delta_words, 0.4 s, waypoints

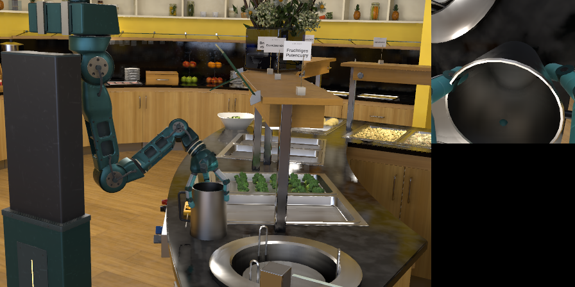R -5 545 1670, 20 98 -4, -87 19 45, 106, tips 0 -59 152, 58 34 153, -49 28 152. Camera 1568, 1 21 98, 100 -3 0

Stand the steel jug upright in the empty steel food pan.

R up 9 near 1 tipaway 0 close 15t500534495i447471487m548474483
